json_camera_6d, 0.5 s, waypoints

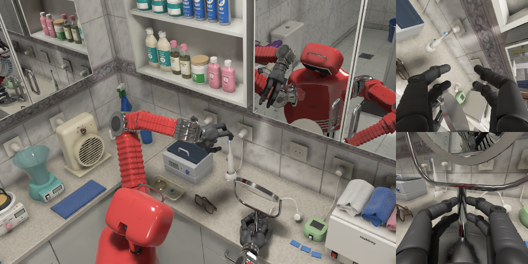R 234 349 1537, 25 -54 80, 97 9 -25, 11, tips 18 -13 145, 18 14 146, -18 15 145, -18 -14 146. L 93 30 1481, 59 15 80, 67 -63 -38, 44, tips 18 30 147, 18 -30 147, -18 -30 146, -18 30 146. Camera 1281, -8 -81 -58
{"right": {"position": [0.234, 0.349, 1.537], "rotation": [-0.064, -0.836, -0.544, 0.965, 0.086, -0.246], "gripper": 0.011, "thumb": [0.018, -0.013, 0.145], "index": [0.018, 0.014, 0.146], "middle": [-0.018, 0.015, 0.145], "ring": [-0.018, -0.014, 0.146]}, "left": {"position": [0.093, 0.030, 1.481], "rotation": [-0.451, -0.759, 0.470, 0.673, -0.635, -0.380], "gripper": 0.044, "thumb": [0.018, 0.030, 0.147], "index": [0.018, -0.030, 0.147], "middle": [-0.018, -0.030, 0.146], "ring": [-0.018, 0.030, 0.146]}}

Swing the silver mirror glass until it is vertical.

{"right": {"position": [0.233, 0.348, 1.536], "rotation": [-0.062, -0.835, -0.546, 0.965, 0.089, -0.245], "gripper": 0.000, "thumb": [0.018, 0.016, 0.129], "index": [0.018, -0.026, 0.119], "middle": [-0.018, -0.025, 0.120], "ring": [-0.018, 0.025, 0.120]}, "left": {"position": [0.095, 0.121, 1.391], "rotation": [-0.519, -0.320, 0.793, 0.511, -0.859, -0.012], "gripper": 0.044, "thumb": [0.018, 0.030, 0.147], "index": [0.018, -0.030, 0.147], "middle": [-0.018, -0.030, 0.146], "ring": [-0.018, 0.030, 0.146]}}
